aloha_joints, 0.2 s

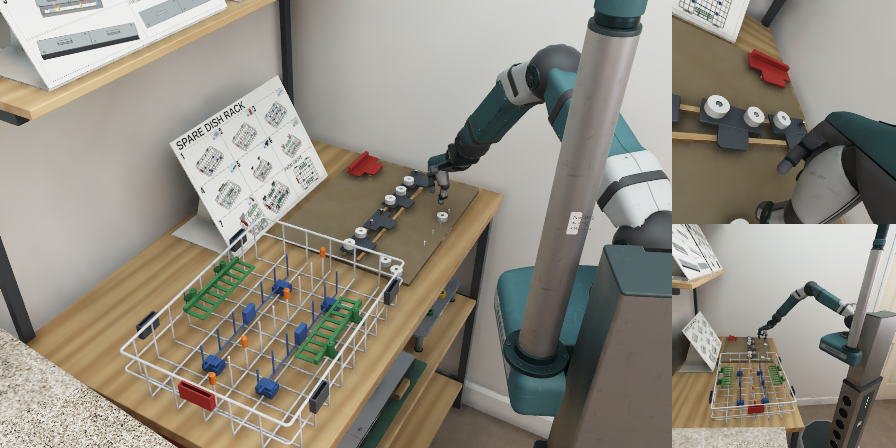R joints -21 59 83 0 0, 679 258 61, 1 1 -100, 93 36 1, 20, tips 15 22 124, 15 72 125, 6 44 74. Torso joints 751. Base. Camera -762 406 998, 81 6 -58, 7 -100 0
[-0.372, 1.032, 1.456, 0.001, 0.007, 0.21, 0.015, 0.022, 0.124, 0.015, 0.072, 0.125, 0.006, 0.044, 0.074, 0.751, 0.000, 0.000, 0.000]

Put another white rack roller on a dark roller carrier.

[-0.362, 0.968, 1.617, -0.090, -0.004, 0.21, 0.015, 0.022, 0.124, 0.015, 0.071, 0.125, 0.006, 0.044, 0.074, 0.751, 0.000, 0.000, 0.000]
